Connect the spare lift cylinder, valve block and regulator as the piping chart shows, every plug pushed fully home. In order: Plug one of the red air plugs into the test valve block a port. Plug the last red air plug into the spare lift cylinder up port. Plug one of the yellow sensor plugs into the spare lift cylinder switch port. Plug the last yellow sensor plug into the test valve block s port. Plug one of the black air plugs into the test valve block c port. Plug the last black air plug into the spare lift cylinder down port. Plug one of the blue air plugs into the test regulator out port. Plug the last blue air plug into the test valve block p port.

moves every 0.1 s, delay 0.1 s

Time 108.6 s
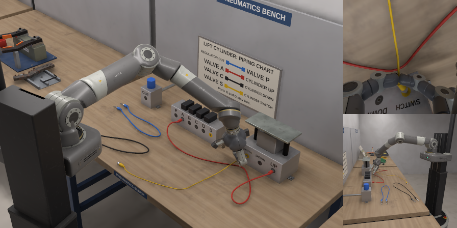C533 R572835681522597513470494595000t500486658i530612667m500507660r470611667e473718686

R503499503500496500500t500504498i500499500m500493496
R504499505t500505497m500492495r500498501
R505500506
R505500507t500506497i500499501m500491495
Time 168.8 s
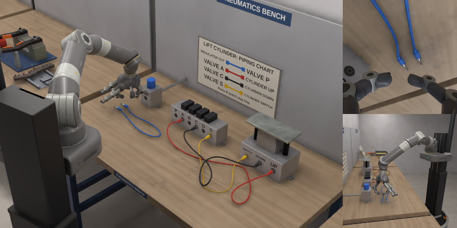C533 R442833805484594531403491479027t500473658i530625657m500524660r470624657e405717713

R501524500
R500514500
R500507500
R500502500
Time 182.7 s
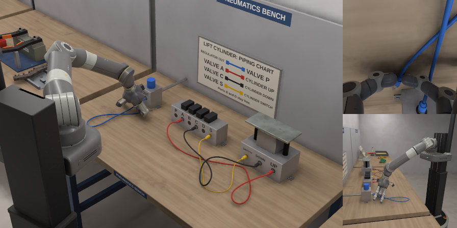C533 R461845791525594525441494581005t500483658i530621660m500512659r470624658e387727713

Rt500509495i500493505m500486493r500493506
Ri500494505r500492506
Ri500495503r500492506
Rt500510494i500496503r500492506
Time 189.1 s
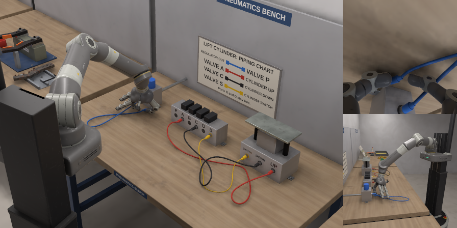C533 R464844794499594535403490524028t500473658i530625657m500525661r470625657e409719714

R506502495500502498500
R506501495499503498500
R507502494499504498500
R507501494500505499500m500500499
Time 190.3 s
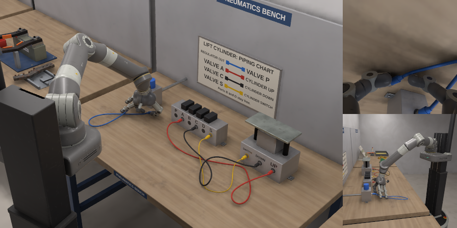C533 R469845789507594533406495535028t500473658i530625657m500525660r470625657e407719714

R501502501501510500500
R500502501500512500500
R500501502500513500500m500499501
R500501503500512499500
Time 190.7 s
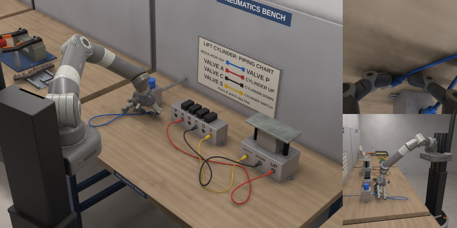C533 R469846789511594532412494548028t500473658i530625657m500524660r470625657e404721714

R500501502500510499500m500500501
R500501500500506500500
R500501500m500501500
Rt500500501
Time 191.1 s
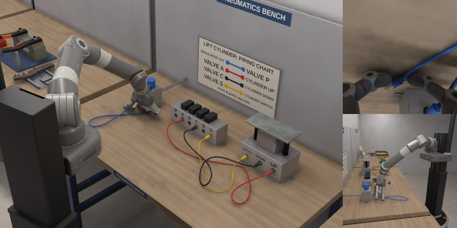C533 R470846790516594531419494559027t500473657i530625657m500524661r470625657e401723714

Rt500500501
Rt500504501m500495500
R499501502t500505500
R498501504m500494499
R498501503t500503500m500494499
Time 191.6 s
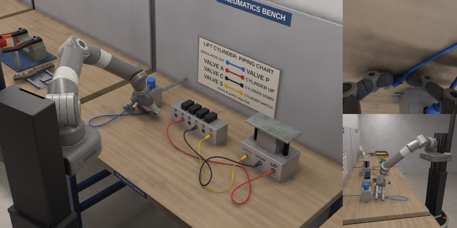C533 R470846791516594531419495559020t500477657i530625657m500520661r470625657e401723714

Rt500503501m500495500
R499501500m500495500
R500502500t500503500m500495500
Rt500499500m500494500
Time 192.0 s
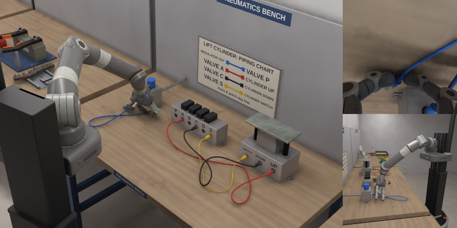C533 R469846791516594531419495558012t500479658i530625657m500515661r470625657e400723714

Rm500494499
Rt500499500m500499499
R500502500t500504499i500497502m500494496r500497502
Rt500508497i500494505m500489493r500493506
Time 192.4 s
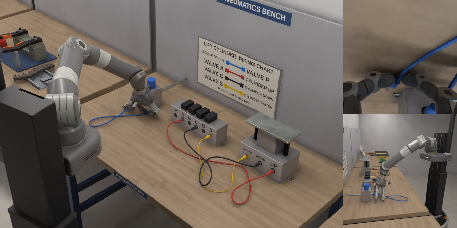C533 R469846791516594531419495558010t500479657i530624657m500512660r470624657e400724714

Rt500510496i500493506m500485491r500493506
Ri500492506m500488493r500492506
Rt500508497m500488494r500492506
Ri500492506r500492505
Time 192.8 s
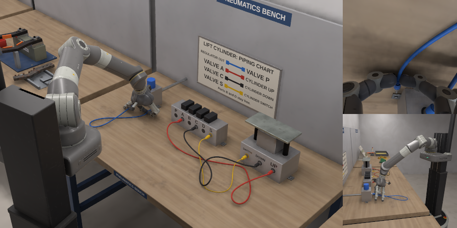C533 R469846791515594531419494558003t500482656i530621660m500509658r470616664e401723714

Ri500492506r500492505
Rt500508497m500487493r500492505
Ri500492506r500492505
R501501499t500510495m500484491r500492505
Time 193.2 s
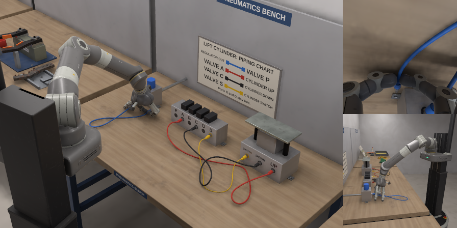C533 R469846791515594531419493558002t500483657i530620661m500509659r470606670e401723714

R500498499t500513493m500480487r500492504
R500495498m500479487r500493503
R499489497t500513493i500492506r500495502
R498483497t500513493i500492505
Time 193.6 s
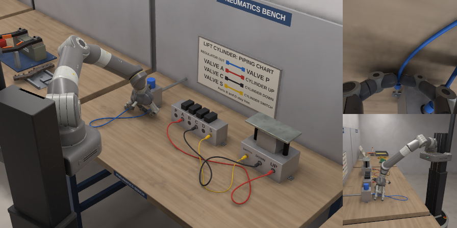C533 R469845791515594531419494559001t500484657i530614665m500508659r470597675e401722714

R497478495500500499500t500512494i500492505m500481488r500498501
R498475492500501499500t500509496i500492505m500485492r500497502
R503471487499502499500t500506498i500492505m500489495
R508469480498502498500i500492504r500499501
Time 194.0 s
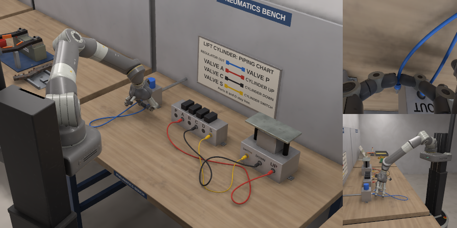C533 R468835788517594531420495559002t500483657i530605671m500509660r470594677e397714712

R512472471497503498500t500508496i500491504m500488493e487478493
R514477464495505497500t500509495m500485491r500501499e487482493
R514486458494506496500t500511494m500483489e487486494
R514495454494506496500t500512494m500481488e487492495
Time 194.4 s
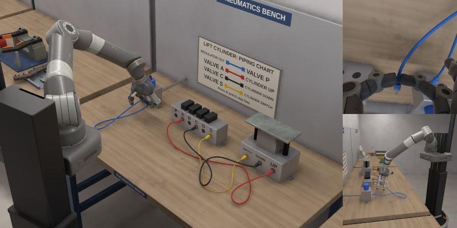C533 R473823774522594526423501564002t500483658i530595676m500509660r470593677e392704709

R514502453494507496500t500513493m500479486
R514506454494507496500t500514492m500477485
R515508463494506496500
R516511475495505497500t500513493m500479486
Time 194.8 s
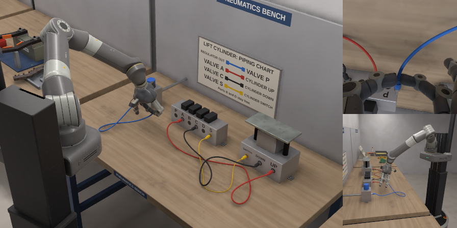C533 R479824754530594515430511571001t500484657i530595676m500509660r470594676e387701708

R516516492496503498500t500511494i500499501m500481488
R517519506497502498500t500508496i500497502m500486492r500498501
R517519512t500506497i500498501m500488494
R515516513499501499500t500507496m500487492r500499500
